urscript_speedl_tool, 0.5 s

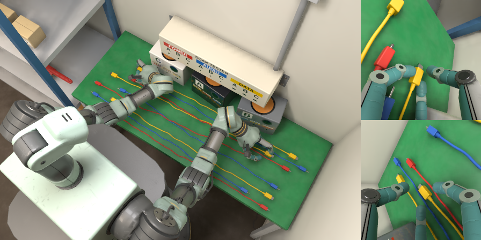R 284 1325 403, 66 67 -33, -60 74 31, 44, tips 0 -30 146, 26 15 147, -26 15 147. L -224 1354 804, -48 57 66, -33 -82 47, 21, tips 0 19 145, 16 -9 145, -16 -8 145. Base. Camera 1372, -3 93 38, 100 3 0

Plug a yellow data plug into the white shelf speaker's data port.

speedl(in_tool([0.000, 0.000, 0.000, 0.00, 0.00, 0.00]), a=5) # right
rq_move(176) # right
set_thumb([0.000, 0.000, 0.000]) # right
set_index([0.000, 0.000, 0.000]) # right
set_middle([0.000, 0.000, 0.000]) # right
speedl(in_tool([0.000, 0.000, 0.000, 0.00, 0.00, 0.00]), a=5) # left
rq_move(194) # left
set_thumb([0.000, 0.007, 0.002]) # left
set_index([0.013, -0.008, 0.007]) # left
set_middle([-0.012, -0.010, 0.007]) # left
set_base([0.000, 0.000, 0.000])
